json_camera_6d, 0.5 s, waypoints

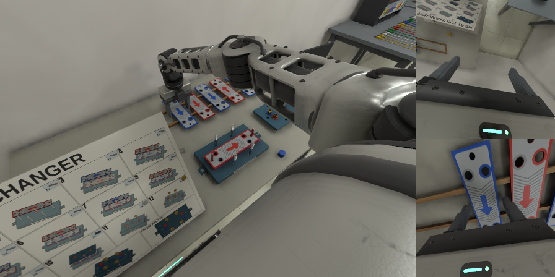R -120 -117 706, 0 61 79, 81 -46 36, 73. L -516 -21 -14, 0 61 79, -81 47 -36, 110. Base. Head -36 52. Camera 1329, 0 -61 -79
{"right": {"position": [-0.120, -0.117, 0.706], "rotation": [-0.586, -0.639, 0.498, 0.810, -0.462, 0.361], "gripper": 0.073}, "left": {"position": [-0.516, -0.021, -0.014], "rotation": [0.590, 0.637, -0.496, -0.808, 0.465, -0.362], "gripper": 0.110}, "base": [0.000, 0.000, 0.000], "head": [-0.630, 0.909]}

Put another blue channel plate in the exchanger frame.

{"right": {"position": [-0.120, -0.117, 0.706], "rotation": [-0.586, -0.641, 0.495, 0.810, -0.463, 0.359], "gripper": 0.047}, "left": {"position": [-0.516, -0.021, -0.014], "rotation": [0.589, 0.638, -0.496, -0.808, 0.465, -0.362], "gripper": 0.110}, "base": [0.000, 0.000, 0.000], "head": [-0.630, 0.909]}
